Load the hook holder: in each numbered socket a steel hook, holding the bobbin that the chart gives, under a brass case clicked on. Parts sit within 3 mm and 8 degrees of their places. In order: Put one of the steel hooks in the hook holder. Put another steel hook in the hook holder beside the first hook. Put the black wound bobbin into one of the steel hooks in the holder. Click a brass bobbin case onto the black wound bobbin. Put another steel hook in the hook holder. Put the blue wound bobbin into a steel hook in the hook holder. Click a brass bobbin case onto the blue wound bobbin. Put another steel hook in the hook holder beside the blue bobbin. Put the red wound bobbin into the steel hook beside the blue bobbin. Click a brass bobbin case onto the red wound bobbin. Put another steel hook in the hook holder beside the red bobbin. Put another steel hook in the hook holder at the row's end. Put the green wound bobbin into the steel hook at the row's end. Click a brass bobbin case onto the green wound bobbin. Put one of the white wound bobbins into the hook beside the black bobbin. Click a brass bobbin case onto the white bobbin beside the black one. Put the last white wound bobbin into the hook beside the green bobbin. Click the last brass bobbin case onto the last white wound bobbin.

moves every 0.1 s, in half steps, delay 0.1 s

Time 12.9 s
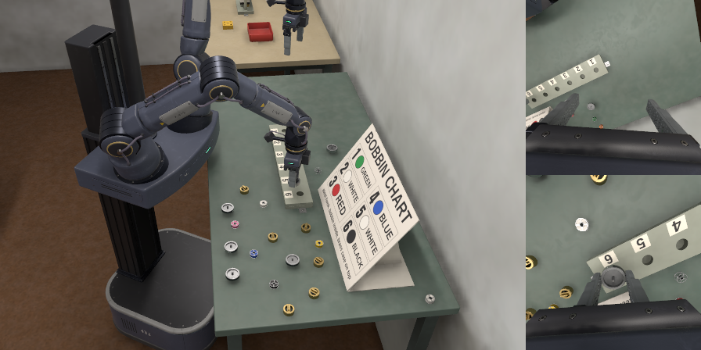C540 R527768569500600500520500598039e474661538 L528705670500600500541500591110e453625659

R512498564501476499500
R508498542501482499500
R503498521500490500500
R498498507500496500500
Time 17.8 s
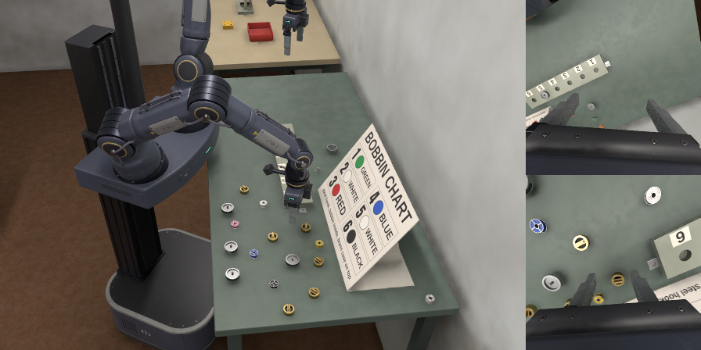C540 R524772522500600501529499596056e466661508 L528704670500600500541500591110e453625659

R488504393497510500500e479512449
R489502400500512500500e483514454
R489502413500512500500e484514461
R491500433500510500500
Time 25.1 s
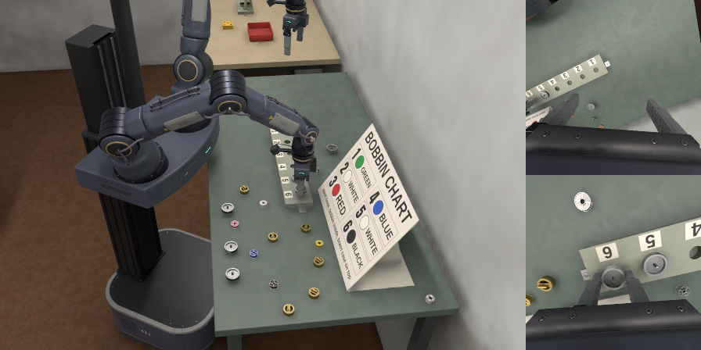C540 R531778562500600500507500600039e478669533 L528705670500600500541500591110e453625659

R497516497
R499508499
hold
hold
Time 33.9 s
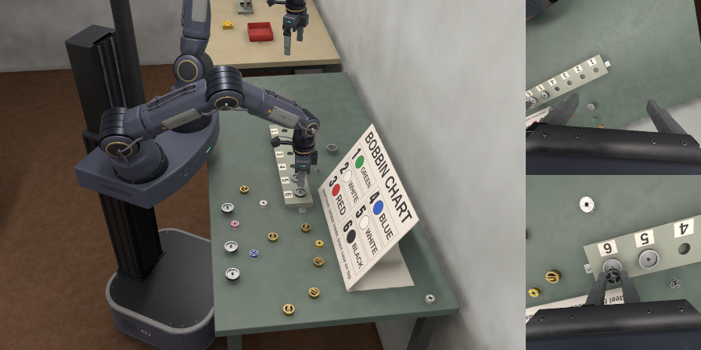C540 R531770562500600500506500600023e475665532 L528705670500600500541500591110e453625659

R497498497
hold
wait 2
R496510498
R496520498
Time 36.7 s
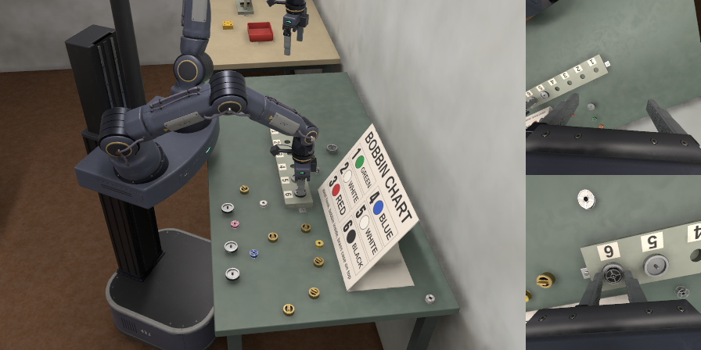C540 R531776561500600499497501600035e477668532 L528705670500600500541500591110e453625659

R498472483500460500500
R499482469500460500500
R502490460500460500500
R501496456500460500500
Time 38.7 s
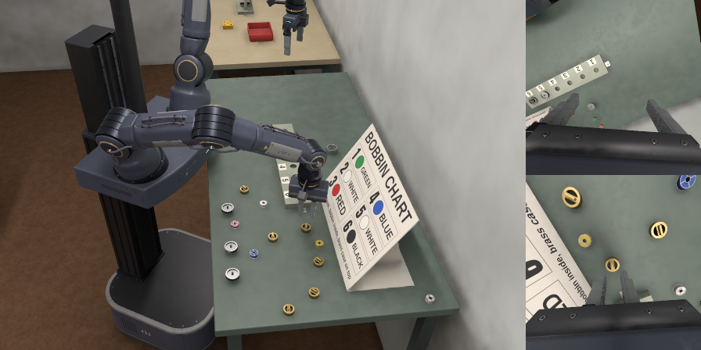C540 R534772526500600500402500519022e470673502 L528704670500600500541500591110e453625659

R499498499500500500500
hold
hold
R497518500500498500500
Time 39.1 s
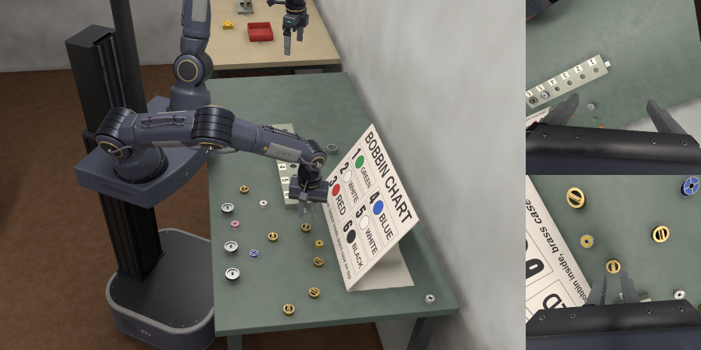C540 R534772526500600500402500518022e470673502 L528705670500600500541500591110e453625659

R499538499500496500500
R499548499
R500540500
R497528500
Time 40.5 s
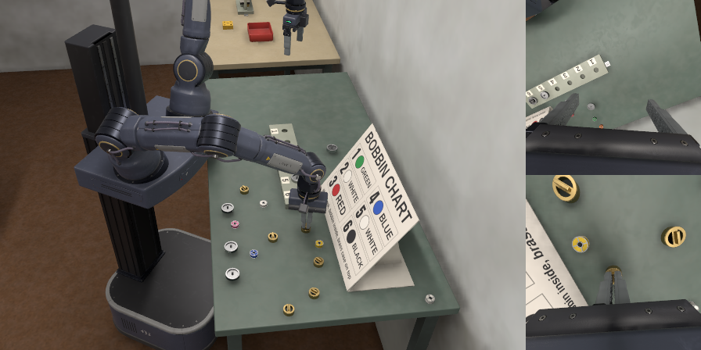C540 R534783526500600500401500516003e473680503 L528704670500600500541500591110e453625659

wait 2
R499480501504508499500
R498460504510516496500
R498438513514524495500
R494434527517528495500
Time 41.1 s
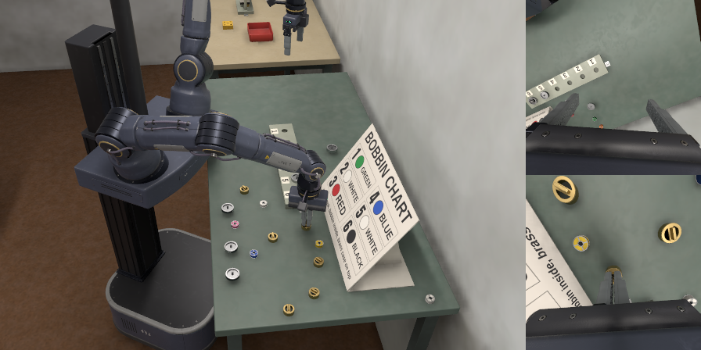C540 R534778527502600504403501524003e470676501 L528705670500600500541500591110e453625659

R491442556519532494500
R488462580519532494500
R485482594517532493500
R485492594516532491500
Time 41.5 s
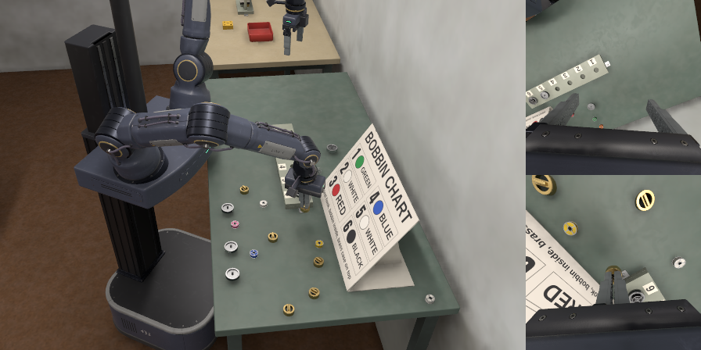C540 R532768539508598515411500545003e468668502 L528704670500600500541500591110e453625659

R488498589518532490500
R488498577515530490500e503484527
R491498559513526491500e500482524
R494498538510520491500e500484521
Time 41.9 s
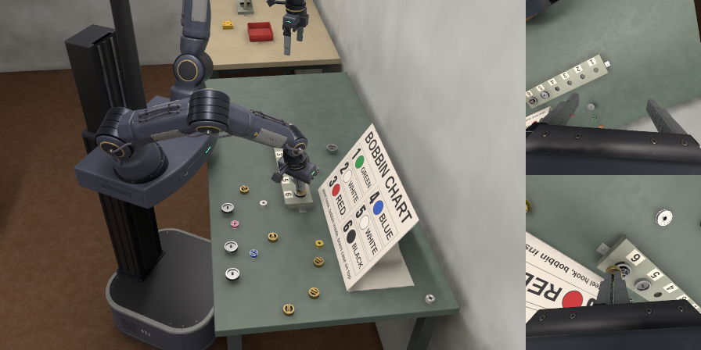C540 R530768557519596523423500563003e468664508 L528705670500600500541500591110e453625659

R498498518506514495500
hold
R497498500
hold
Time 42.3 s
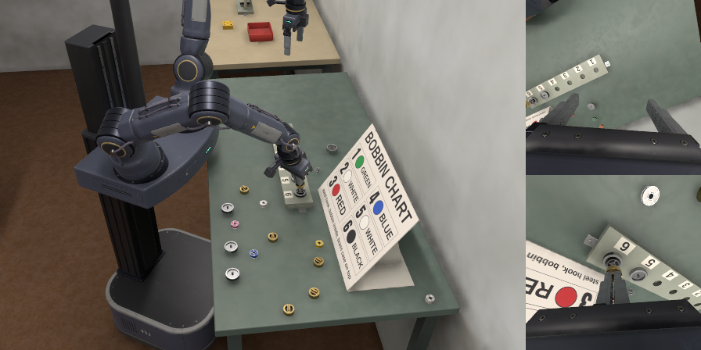C540 R530768560524594524428500569003e468662510 L528705670500600500541500591110e453625659

hold
R493510495
R491522490
R491528490
R496522496
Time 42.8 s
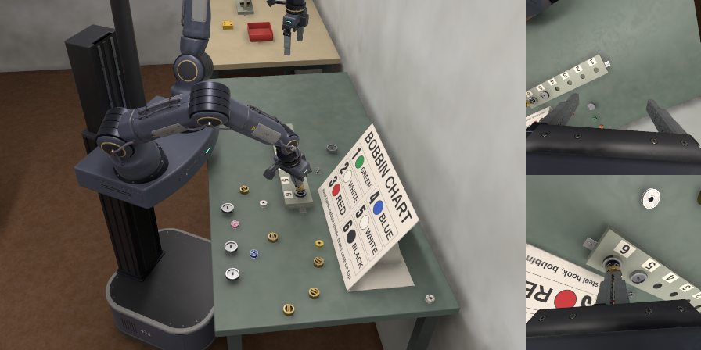C540 R529771559524594524428500569003e469663510 L528705670500600500541500591110e453625659

R502512506
R511504512
R509502510494500505500
R505504506487500512500
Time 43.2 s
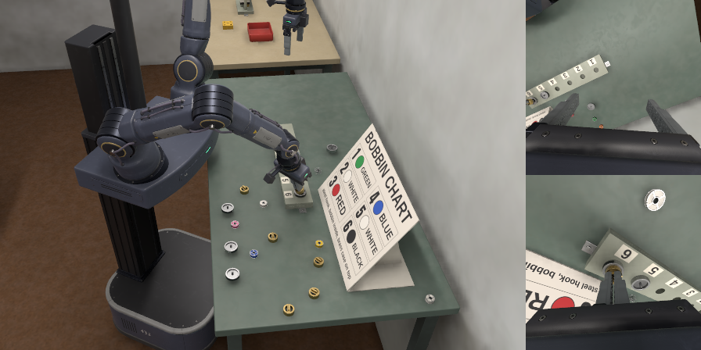C540 R530774561523594524428500569003e471665512 L528704670500600500541500591110e453625659

R500504503484500515500
R499506501484500515500
R493504495487500512500
R489500491488500511500
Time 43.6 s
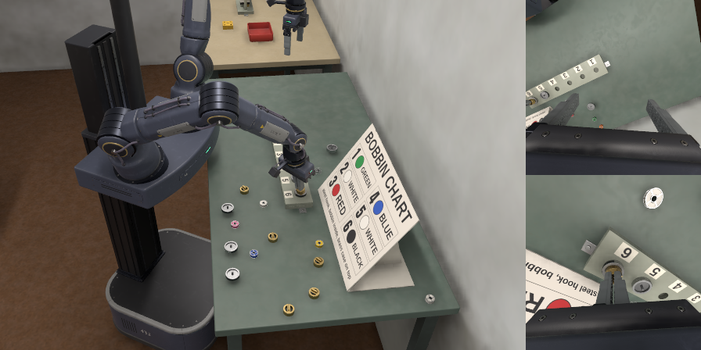C540 R531775561513598513428500569003e474667519 L528705670500600500541500591110e453625659

R492500491488500511500
R496502496485500516500
R500502500485500516500
R500504503487500512500
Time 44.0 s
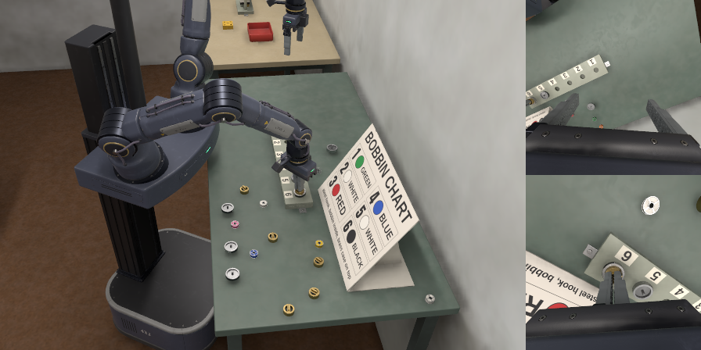C540 R531775561504600505428500569003e476669525 L528705670500600500541500591110e453625659

R499502501
R497500500497500503500
hold
hold
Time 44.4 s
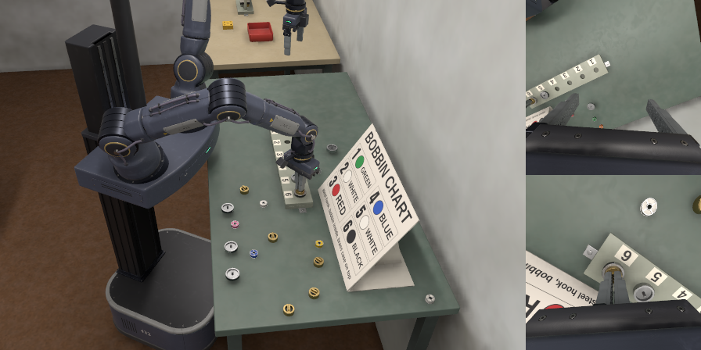C540 R531775561500600500428500569003e477670527 L528705670500600500541500591110e453625659

R497504497
R497510497
R497516497
R497522497
hold
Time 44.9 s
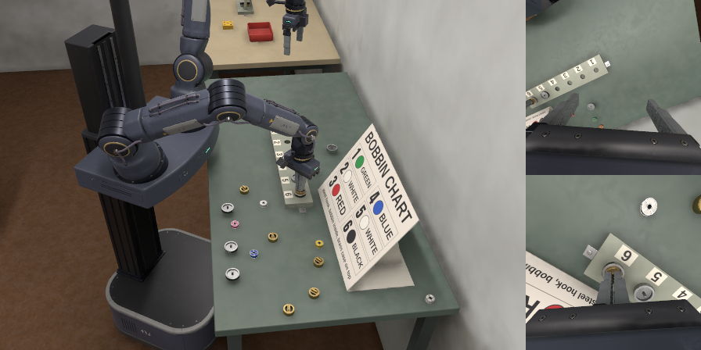C540 R531776561500600500428500569003e478671527 L528704670500600500541500591110e453625659

hold
R497510497
R496500498500500500512
R496498498
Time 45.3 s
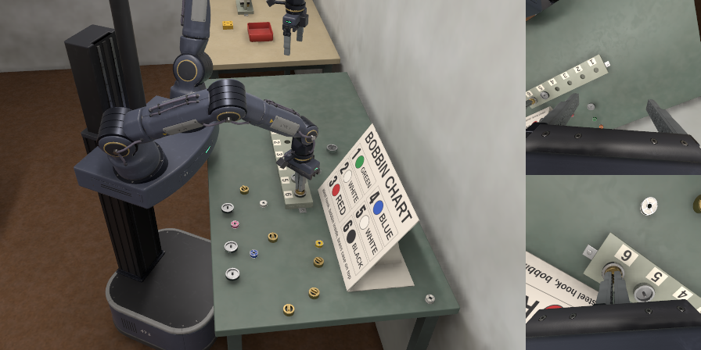C540 R531776561500600500428500569003e478671527 L528705670500600500541500591110e453625659

hold
hold
hold
R499498499
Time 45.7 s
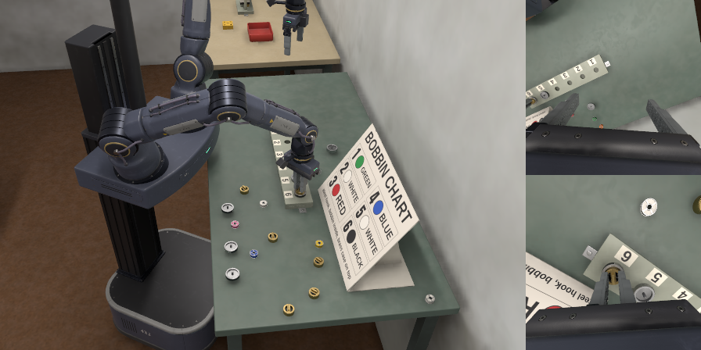C540 R531776561500600500428500569015e477670527 L528704670500600500541500591110e453625659

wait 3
R495480494500508500500
R488464484500518500500
R471466456500528500500
R452486431500534500540
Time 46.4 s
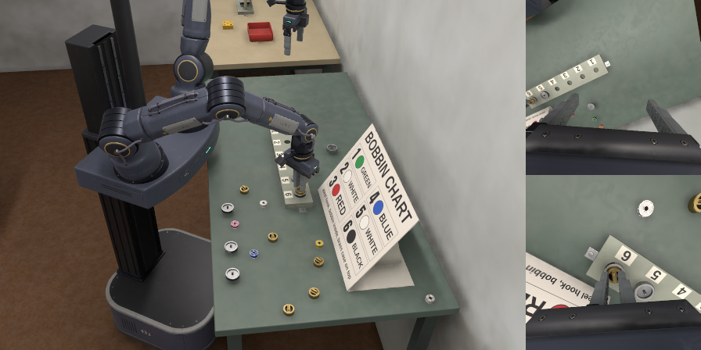C540 R530771559500600500434500575015e475665525 L528705670500600500541500591110e453625659

R441496410500538500540
R438500403500538500540
R435502400500538500540e458470441
R435502403500536500540
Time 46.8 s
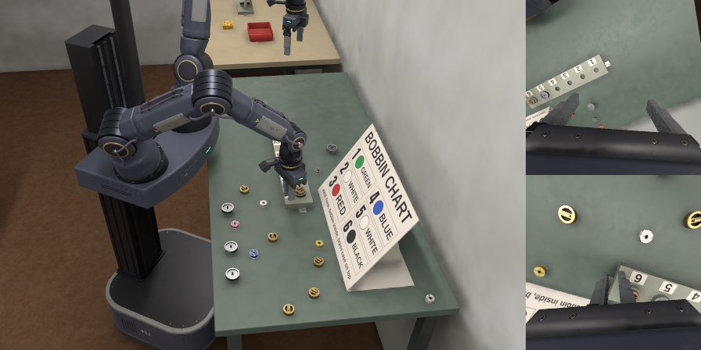C540 R518771541501600500455500589023e466657514 L528704670500600500541500591110e453625659

R435502400500538500500
R436502401500536500500
R436502401501536501500
R436502401501536501500
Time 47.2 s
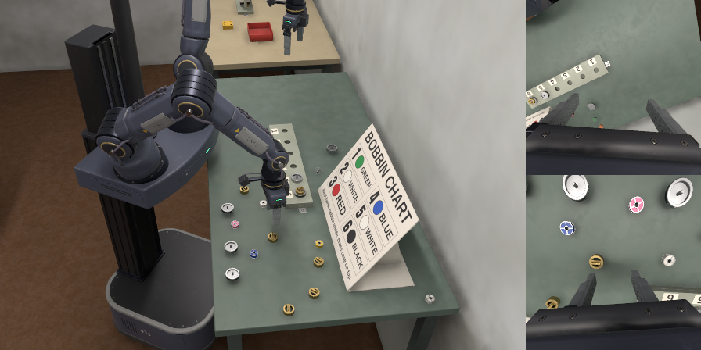C540 R505772521501600500480500598056e456652504 L528704670500600500541500591110e453625659

R436504401500538500500
R435504400499538501500
R435502403499538501500
R438502403500538500500
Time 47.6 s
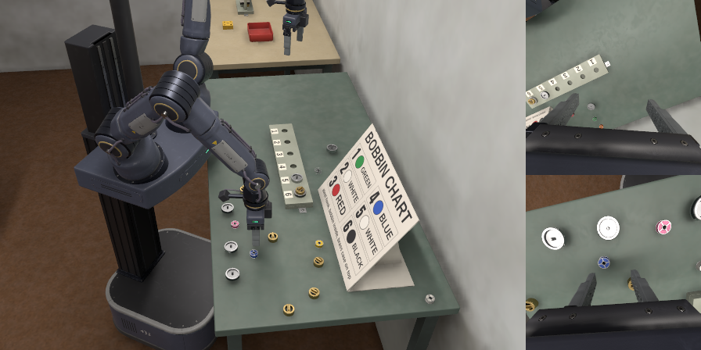C540 R493772501500600500507500600056e447649496 L528704670500600500541500591110e453625659

R441502410500536500500
R449502422500534500500
R462500443500530500500
R473500460500526500500
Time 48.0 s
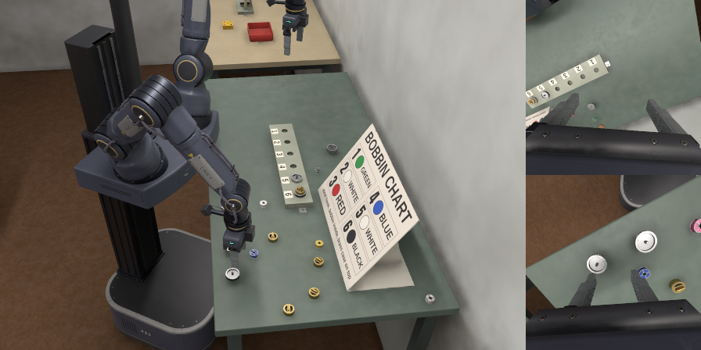C540 R481773483500600500532500595056e439648489 L528704670500600500541500591110e453625659

R487500479
hold
hold
hold
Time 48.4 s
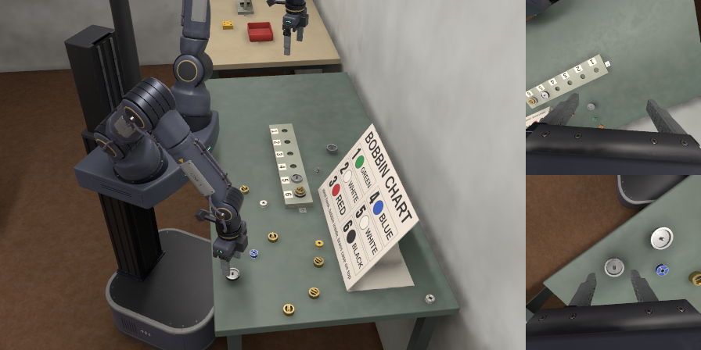C540 R479773479500600500540500592056e438648489 L528704670500600500541500591110e453625659

hold
hold
R498500504500502500500
hold
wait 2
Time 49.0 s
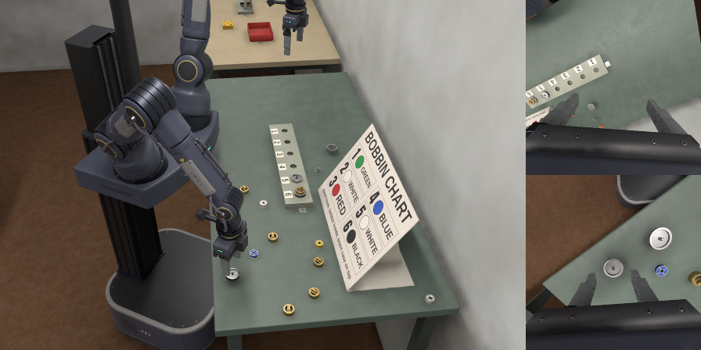C540 R479773480500600500541500591056e438648489 L528704670500600500541500591110e453625659

R500518500
R500538500
R497546500
R497542500
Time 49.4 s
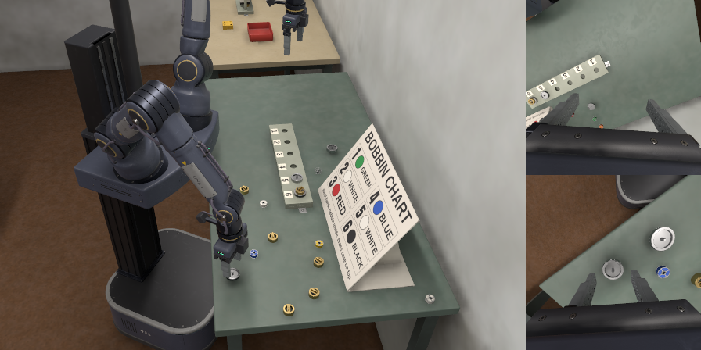C540 R479778480500600500541500591056e442652487 L528704670500600500541500591110e453625659

R497530500
R499518501
hold
hold
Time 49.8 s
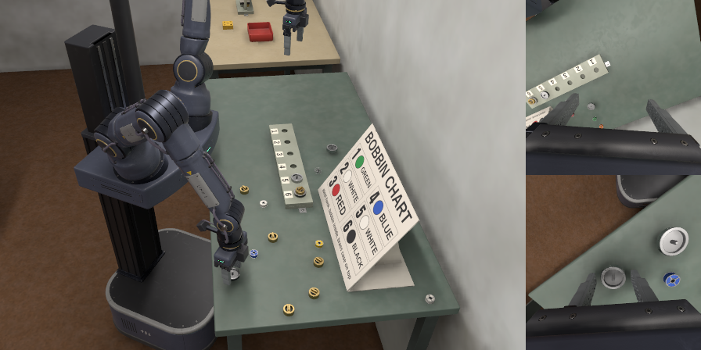C540 R479784480500600500541500591056e445655487 L528704670500600500541500591110e453625659

hold
R497498500500500500460
R497500500500500500460
R499500501500500500460
hold
R500498500500500500460
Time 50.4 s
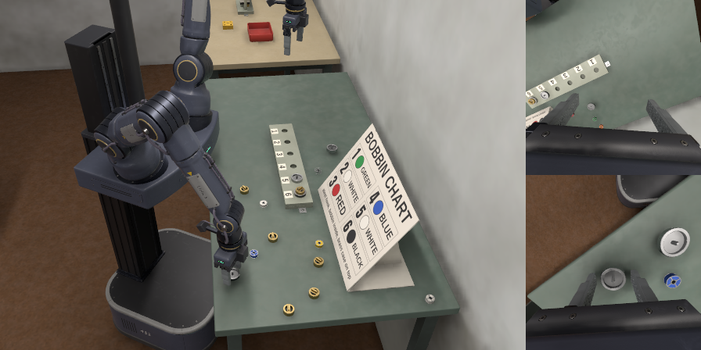C540 R479784480500600500541500591042e445655487 L528704670500600500541500591110e453625659

R499498499500500500490
R499498499500500500490
R497498500499500499490
hold
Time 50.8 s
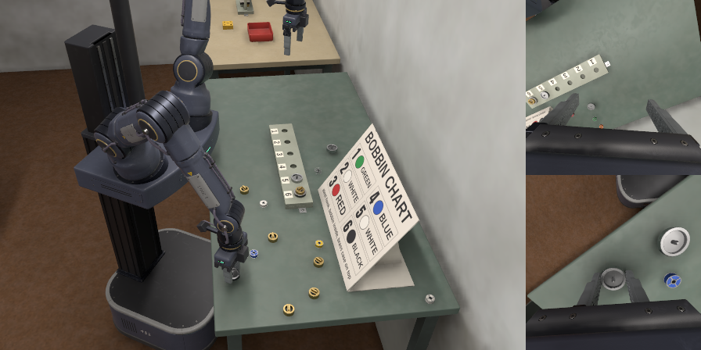C540 R479784480500600500541500591039e445655487 L528704670500600500541500591110e453625659

hold
hold
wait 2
R499476501500498500500
R501452504500496500500
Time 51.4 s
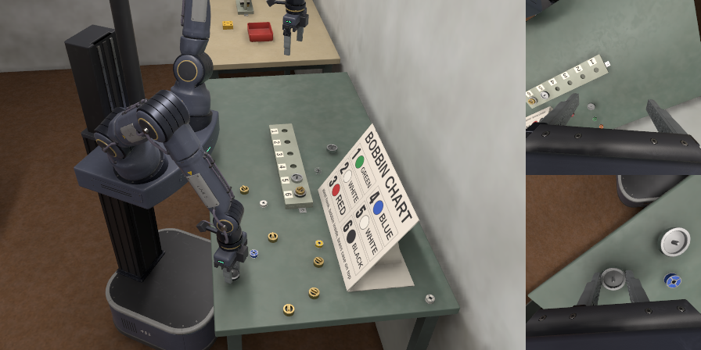C540 R479784480500600500540500591039e444654487 L528704670500600500541500591110e453625659

R507430520500494500500
R513428542500492500500
R527444572500490500500e495466537
R536470594501492501500
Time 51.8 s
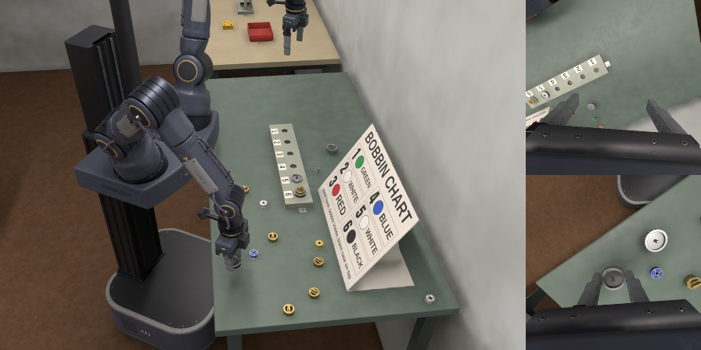C540 R481771485501600500536500593039e440646493 L528704670500600500541500591110e453625659

R542488607501492501500
R545496610500492500500
R543500609500492500500
R543498612500492500500
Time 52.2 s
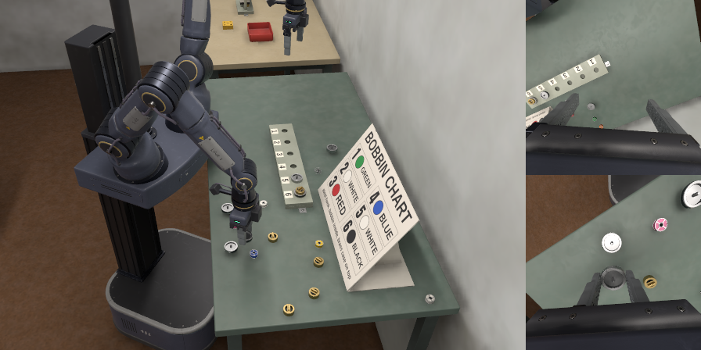C540 R492769510500600500530500595039e449645504 L528704670500600500541500591110e453625659

R542498607501492499500
R542498610501492499500
R543498609501492499500
R542498607500492500500
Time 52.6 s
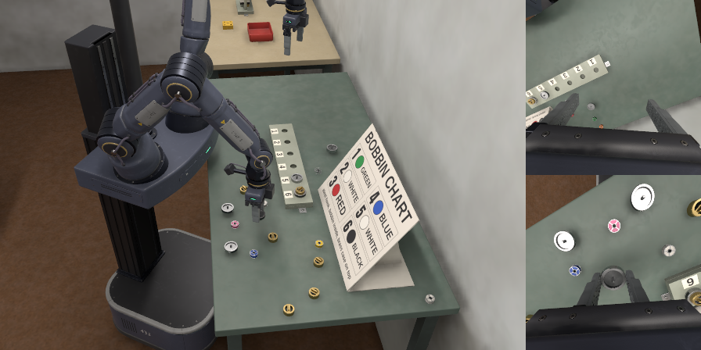C540 R499769529500600500525500597039e458646517 L528704670500600500541500591110e453625659

R542498607500492500500
R542498607500492500500
R540498609501492499500
R540498609501492499500
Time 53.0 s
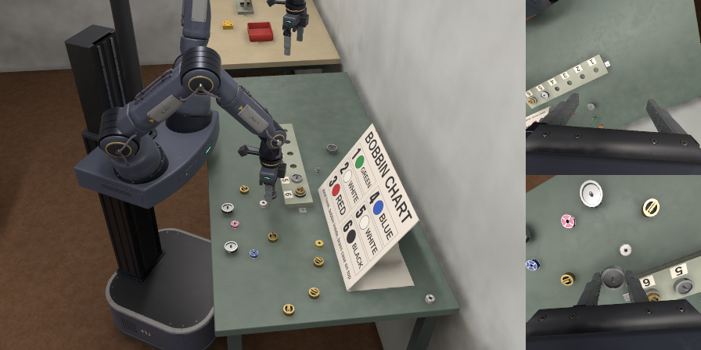C540 R509769552499600500520500598039e465650530 L528705670500600500541500591110e453625659

R541498606500492497500e531532558
R543498609501492499500e530538561
R543498606501492499500e529542565
R542498607500492500500e526544568
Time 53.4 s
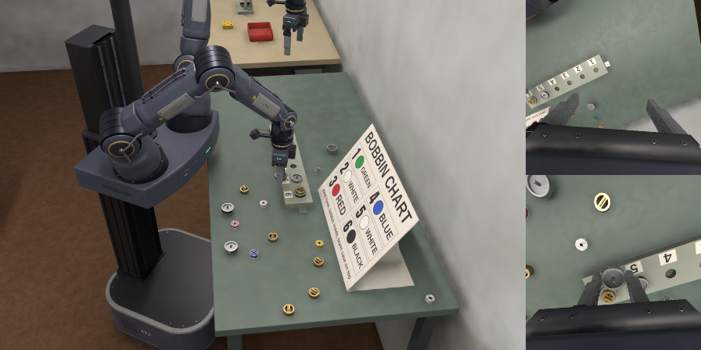C540 R518769574500600500514500599039e471657543 L528705670500600500541500591110e453625659

R535498597500492500500
R533498588501492499500
R525498561500492497500
R517498543
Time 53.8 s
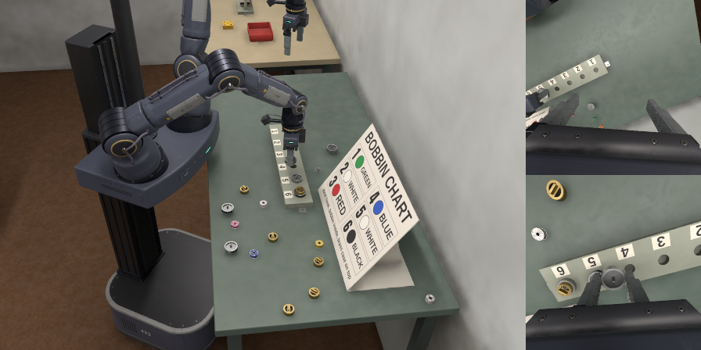C540 R526769593500600500508500600039e475665555 L528705670500600500541500591110e453625659

R507498520
hold
hold
hold
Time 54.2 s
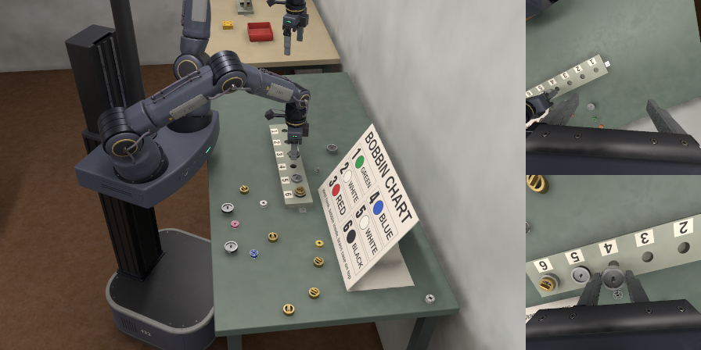C540 R527769597500600500507500600039e475667557 L528704670500600500541500591110e453625659

R499498499500498500500
R497502500
R497518500
R497536500
R497540500
